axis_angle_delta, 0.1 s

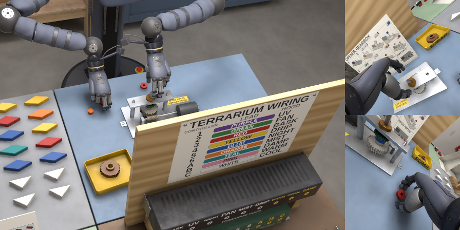R 485 -247 15, 0 0 -100, 100 -8 0, 40, tips 15 20 124, 24 74 125, 6 74 125, -10 40 66, -21 39 60. L 592 -104 157, 1 0 -100, -100 8 -2, 59, tips 15 -10 124, 24 -83 126, 7 -83 125, -10 -40 66, -21 -39 59. Camera 1674 -745 1571, -52 36 -78, 43 89 13

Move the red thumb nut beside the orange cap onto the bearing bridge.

right position: 0.0 0.0 -0.1; gripper: 3.3; thumb: 0.0 0.5 0.0; index: 0.0 -0.5 0.0; middle: 0.0 -0.5 0.0; ring: 0.0 0.0 0.1; little: 0.0 0.0 0.0
left position: 0.0 0.0 -0.1; gripper: 5.9; thumb: 0.0 0.0 0.0; index: 0.0 0.0 0.0; middle: 0.0 0.0 0.0; ring: 0.0 0.0 0.0; little: 0.0 0.0 0.0
